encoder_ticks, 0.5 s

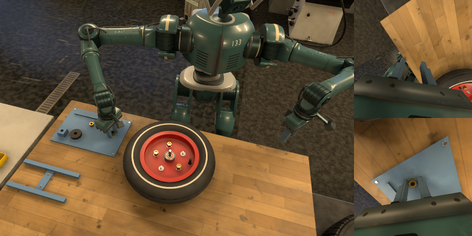R joints 102 85 -121 112 -96 72 -37, 356 -422 20, 0 1 -100, 90 -44 -1, 26. L joints 100 61 -88 111 -81 98 90, 418 269 195, 0 -1 -100, 63 -78 1, 39. Torso joints 399. Base. Camera 981 -126 894, -65 -2 -76, -8 100 5
3210,3018,669,3318,959,2864,1628,26,3191,2739,1047,3310,1131,3163,3074,39,399,0,0,2048

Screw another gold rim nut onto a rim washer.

3218,3024,678,3326,962,2881,1628,0,3191,2739,1047,3310,1131,3163,3074,39,399,0,0,2048
